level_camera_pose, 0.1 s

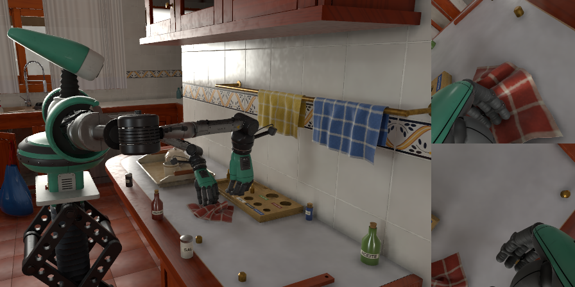R 62 393 1100, -34 65 69, 28 76 -58, 33, tips 15 22 125, 21 71 125, 4 71 125, -12 72 122, -28 74 110. L -54 576 1359, 0 100 -1, -47 1 88, 33, tips 15 -22 124, 21 -70 125, 4 -71 125, -13 -72 122, -28 -74 110. Base. Camera 591, 0 23 97, 100 1 0
R515598525466565569528576442033t500500500i500500500m500500500r500500500l500500500 L487644590500600499453501588033t500500500i500500500m500500500r500500500l500500500 B500500500

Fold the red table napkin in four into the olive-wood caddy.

R516598525i500501500m500499500 L486645590500600499453501588033t500498500i501500500m500501500r500503500l500502500
